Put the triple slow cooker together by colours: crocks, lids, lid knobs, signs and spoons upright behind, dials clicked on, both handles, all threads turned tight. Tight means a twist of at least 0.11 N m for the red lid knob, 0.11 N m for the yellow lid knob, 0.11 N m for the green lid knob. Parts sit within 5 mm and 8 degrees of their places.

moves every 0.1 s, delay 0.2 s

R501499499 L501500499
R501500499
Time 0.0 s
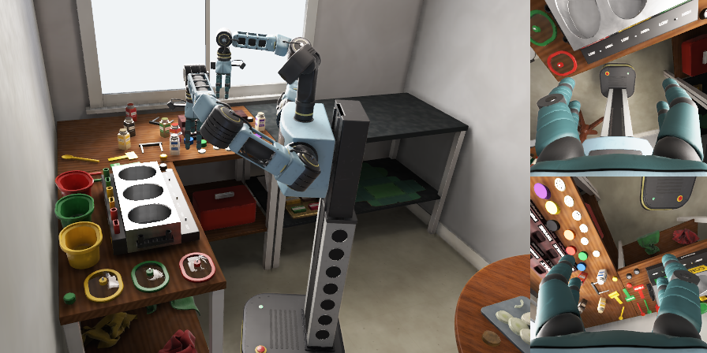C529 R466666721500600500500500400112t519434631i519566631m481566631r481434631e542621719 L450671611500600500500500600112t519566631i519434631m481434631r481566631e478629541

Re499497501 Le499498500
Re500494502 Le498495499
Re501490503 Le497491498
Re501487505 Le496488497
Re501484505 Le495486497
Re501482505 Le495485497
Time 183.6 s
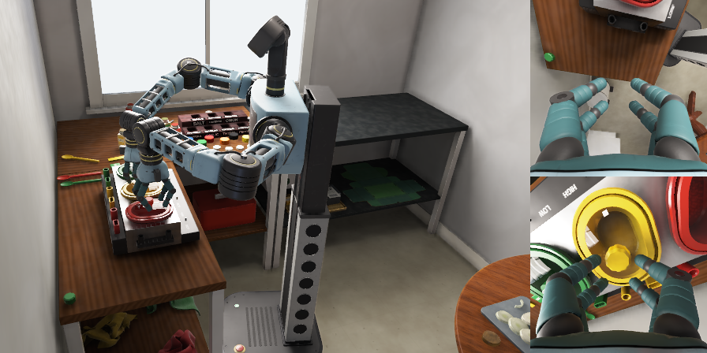C529 R396717617498600500489500401042t519470631i519529631m481525630r481476630e438636676 L431687532501600500586499551030t518523631i519476631m481477631r481523631e492636488

R501496496500475500500
R502496493500456500500
R503497491500441500500
R505499490500430500500
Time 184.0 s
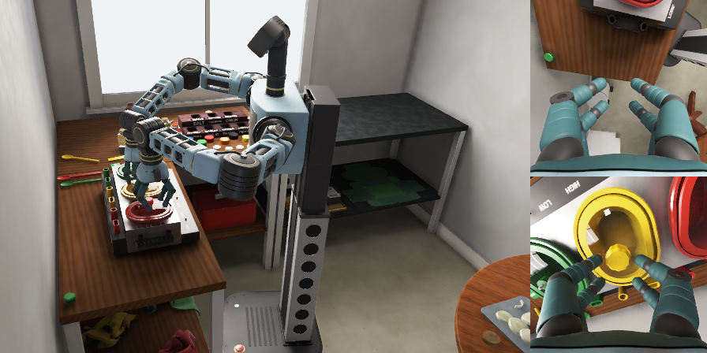C529 R395717616498600500500500400041t519471631i519529631m481528631r481472631e438636676 L430687532501600500586499551030t518523631i519476631m481477631r481523631e492636488

R508500490500425500500
R510500491500424500500
R512500493500423501500e500504501
R513499496499423500500e500503502
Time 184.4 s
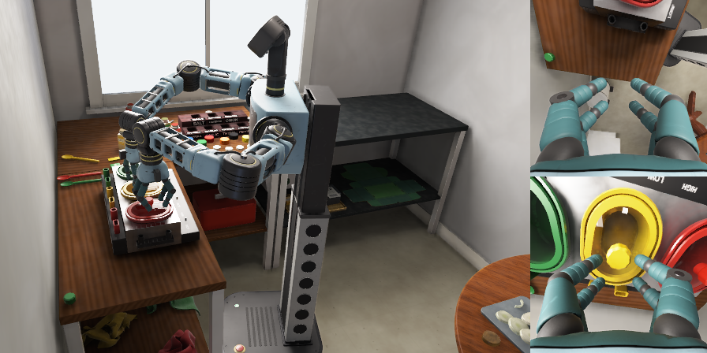C529 R397716612499600499572500431041t519471631i519529631m481528631r481472631e437639675 L430687532501600500586499551030t518523631i519476631m481477631r481523631e492636488

R514499499499423500500e500503504
R514499501500424500500e501503506
R514500504500424500500e501503507
R513500507500424500500
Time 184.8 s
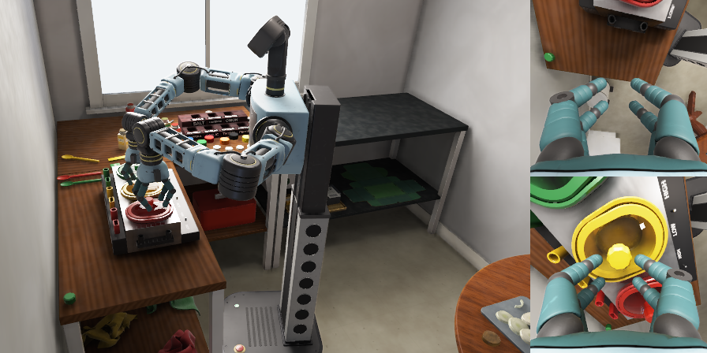C529 R400716611500600498600500499041t519471631i519529631m481528631r481472631e437639676 L430687532501600500586499551030t518523631i519476631m481477631r481523631e492636488

R511500509500423500500
R509500511500423500500
R507500513500423500500
R505499514500423500500
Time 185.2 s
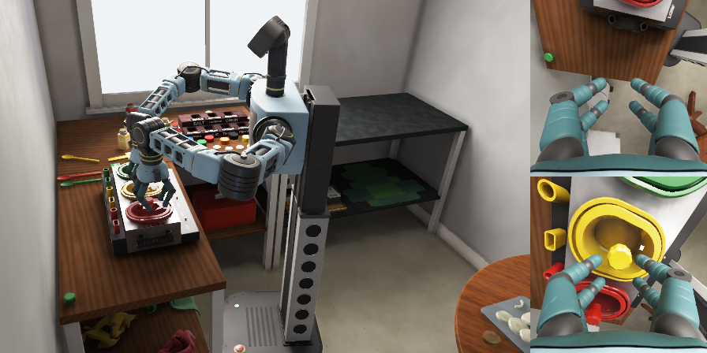C529 R405716613502600499559500581041t519471631i519529631m481528631r481472631e438640680 L430687532501600500586499551030t518523631i519476631m481477631r481523631e492636488

R502499514500423500500
R499499514500423500500
R496500513500424500500e501502505
R494500512500424500500e501501504
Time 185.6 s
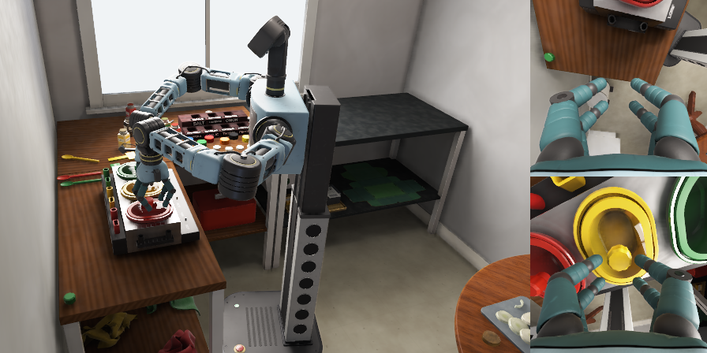C529 R405716617502600501477500597041t519471631i519529631m481528631r481472631e438642683 L430687532501600500586499551030t518523631i519476631m481477631r481523631e492636488

R492500510500425500500e500501501
R492499508500435500500
R493499505500448500500
R496499503500467500500
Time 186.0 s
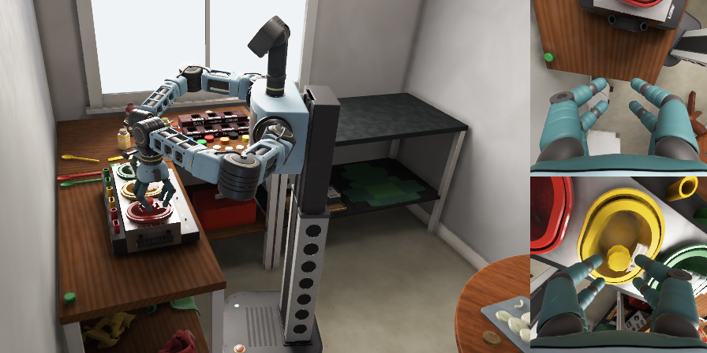C529 R403716620501600502412500548041t519471631i519529631m481528631r481472631e438642685 L430687532501600500586499551030t518523631i519476631m481477631r481523631e492636488

hold
hold
R501500501
hold
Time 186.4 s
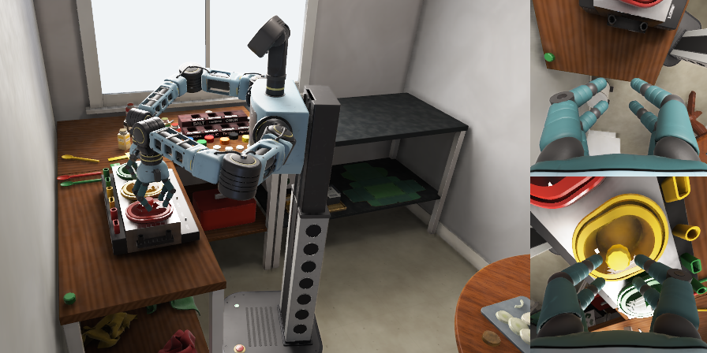C529 R401716621500600502401500513041t519471631i519529631m481528631r481472631e438642685 L430687532501600500586499551030t518523631i519476631m481477631r481523631e492636488

hold
Rt500511500i500489500m500489500r500511500
hold
Rt500505500i500495500m500495500r500505500
Rt500510496i500484494m500483494r500516494
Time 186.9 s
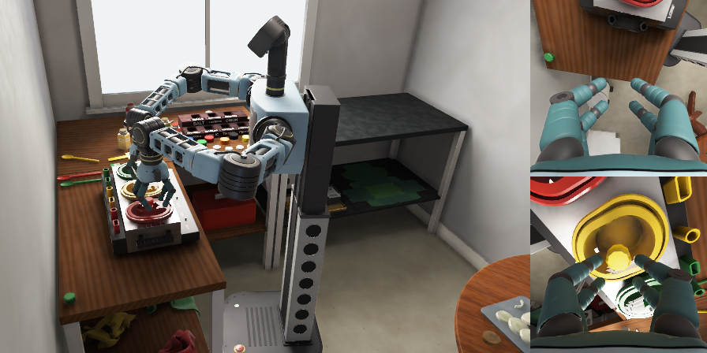C529 R401716621500600502401500512038t519473631i519527631m481527631r481473631e438642685 L430687532501600500586499551030t518523631i519476631m481477631r481523631e492636488

Rt500524488i500463480m500465480r500535480
Rt500536478i500450461m500453461r500547461
R502499500500507500500t500535478i500450460m500464468r500537468
R504500500500518500500t500536478i500448458m500466470r500534470
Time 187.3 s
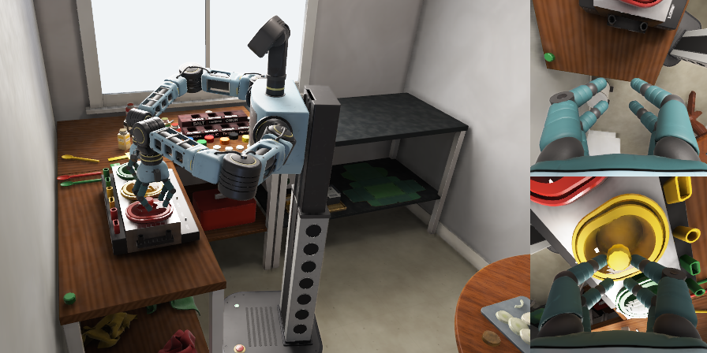C529 R401716621500600502401500512025t519480630i519521630m481505625r481495625e438642685 L430687532501600500586499551030t518523631i519476631m481477631r481523631e492636488

R507501498500535500500
R509502496500553500500
R510501494500567500500
R510501492500575500500
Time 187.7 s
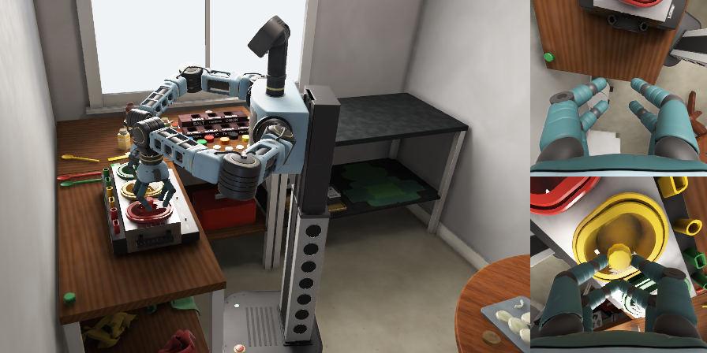C529 R402716621500600502406500535023t519481629i519521630m481505625r481495625e438642685 L431687532501600500586499551030t518523631i519476631m481477631r481523631e492636488

R507501490500578500500e499497494
R505501488499578500500e498496491
R502501488499578500500
R499501489499578500500
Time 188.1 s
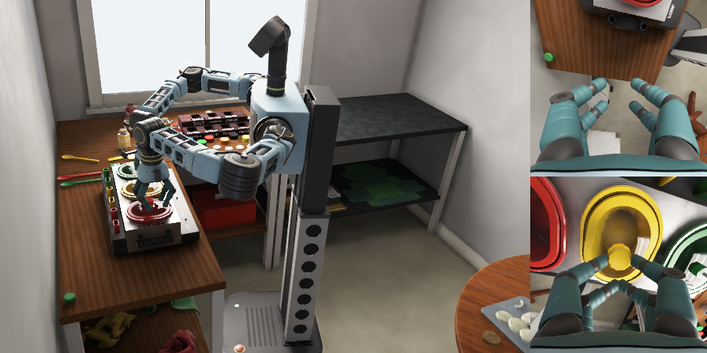C529 R405717618502600501461499592023t519481629i519521630m481504625r481495625e438641683 L431687532501600500586499551030t518523631i519476631m481477631r481523631e492636488

R496501489500579500500
R494502490500579500500
R492503492499579500500
R490503495499578500500e498499489
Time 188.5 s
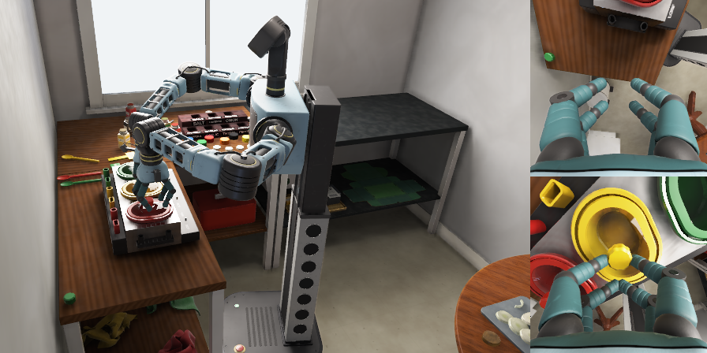C529 R405717613502600500545499589023t519481629i519521630m481504625r481495625e437641679 L430687532501600500586499551030t518523631i519476631m481477631r481523631e492636488

R489504497499578500500e498499489
R488505500499578500500e499497491
R488505503499579500500e499500494
R489505506500579500500e499500494
